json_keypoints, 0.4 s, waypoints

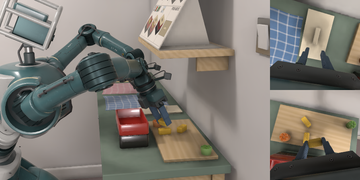R 479 -170 876, 43 -1 -90, 32 -93 16, 45. L 494 162 850, 25 -1 -97, -5 -100 0, 39. Base. Camera 193 -1305 1281, 16 96 -24, 99 -17 -2
{"right": {"points": [427.9, -169.0, 984.6, 468.8, -139.8, 871.0, 489.5, -200.3, 881.3]}, "left": {"points": [464.0, 163.5, 965.9, 492.9, 132.3, 849.8, 495.6, 191.7, 849.7]}, "base": [0.0, 0.0, 0.000]}

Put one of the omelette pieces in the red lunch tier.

{"right": {"points": [396.5, -133.7, 1023.0, 434.2, -111.7, 906.9, 474.8, -155.0, 929.1]}, "left": {"points": [464.0, 163.5, 966.3, 492.9, 132.3, 850.2, 495.6, 191.7, 850.2]}, "base": [-0.2, 0.0, 0.000]}
